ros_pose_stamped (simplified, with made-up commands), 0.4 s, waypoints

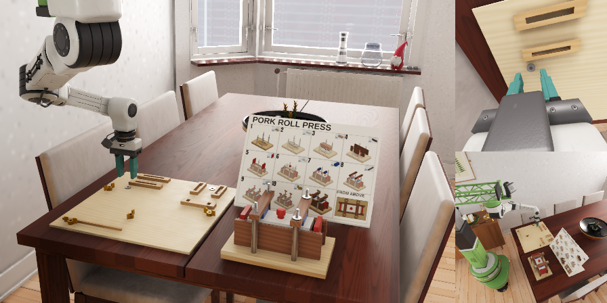R 729 337 61, 0 0 -100, 28 -96 0, 38. Base. Camera -343 -820 694, 77 54 -33, 58 -82 2
pose: {position: {x: 0.7289, y: 0.3373, z: 0.0611}, orientation: {x: 0.990, y: 0.142, z: -0.001, w: 0.000}}
gripper: {position: 0.0378}
base: {forward: 0.0000, left: 0.0000, turn_left: 0.000}

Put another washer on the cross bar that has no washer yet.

pose: {position: {x: 0.7286, y: 0.3376, z: 0.0215}, orientation: {x: 0.990, y: 0.142, z: 0.000, w: 0.000}}
